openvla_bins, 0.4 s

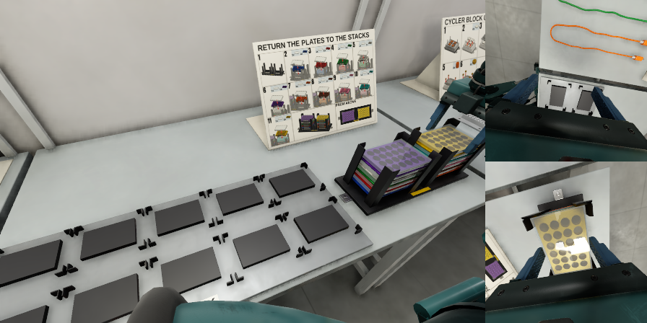R 501 -61 547, 0 73 68, 36 64 -68, 85. L -495 181 210, -1 74 67, -31 -63 71, 104. Base. Head -18 43. Camera 439, 0 -73 -68

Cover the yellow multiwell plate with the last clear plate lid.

128 129 129 126 128 128 241 128 128 128 128 128 128 241 128 128 128 128 128
